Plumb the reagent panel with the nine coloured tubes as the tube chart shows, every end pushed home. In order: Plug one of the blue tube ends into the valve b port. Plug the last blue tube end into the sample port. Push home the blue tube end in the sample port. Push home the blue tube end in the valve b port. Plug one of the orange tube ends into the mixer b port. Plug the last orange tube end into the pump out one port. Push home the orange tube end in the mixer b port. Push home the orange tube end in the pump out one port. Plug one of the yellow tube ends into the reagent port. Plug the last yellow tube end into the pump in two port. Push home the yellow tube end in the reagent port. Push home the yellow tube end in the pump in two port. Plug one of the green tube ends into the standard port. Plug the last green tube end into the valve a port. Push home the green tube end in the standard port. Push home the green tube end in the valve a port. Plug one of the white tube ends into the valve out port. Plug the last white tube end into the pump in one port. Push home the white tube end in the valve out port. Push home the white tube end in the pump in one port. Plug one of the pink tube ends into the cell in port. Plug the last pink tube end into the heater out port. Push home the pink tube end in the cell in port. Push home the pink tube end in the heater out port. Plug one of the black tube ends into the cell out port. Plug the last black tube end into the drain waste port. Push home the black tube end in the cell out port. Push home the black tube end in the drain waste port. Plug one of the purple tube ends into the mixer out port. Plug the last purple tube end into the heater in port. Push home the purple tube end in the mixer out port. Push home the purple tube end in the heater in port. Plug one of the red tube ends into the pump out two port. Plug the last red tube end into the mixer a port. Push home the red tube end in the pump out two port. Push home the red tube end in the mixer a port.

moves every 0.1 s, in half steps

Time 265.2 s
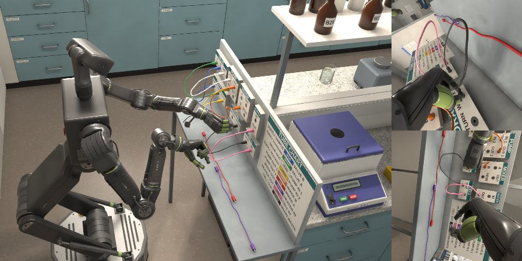C541 R536803550565559452559501581011t515528624i515566626m507544574r490540566l479539559e475834518 L569812623591526532470489595000t517464624i517446624m506456567r490458559l478460554e459816669

hold
hold
hold
L515502514i500505499
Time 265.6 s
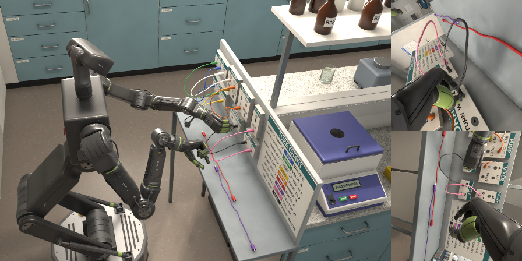C541 R536803550565559452559501581011t515528624i515566626m507544574r490540566l479539559e475834518 L569812623591526532470489595000t517464624i517446625m506456567r490458559l478460554e459816669

L510500510t499497499i500501499m500500502r500500502l501500501
L506498505500500500500t499503500i499494500m500500505r499500503l501501503
L502496503t499507501i499489501r500500504l501502503
L496494501t498508501i498489501m500499504l500502503
